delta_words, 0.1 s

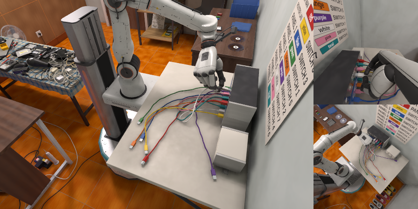R 261 580 625, 44 84 -33, -55 -4 -83, 0, tips 24 53 155, 26 79 157, 9 64 89, -14 61 79, -31 59 72. Base. Camera 698, -4 73 68, 100 5 0

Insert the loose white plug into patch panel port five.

R right 2 down 1 near 1t501507497i501493497m500500500r499500500l500500500 B500500500
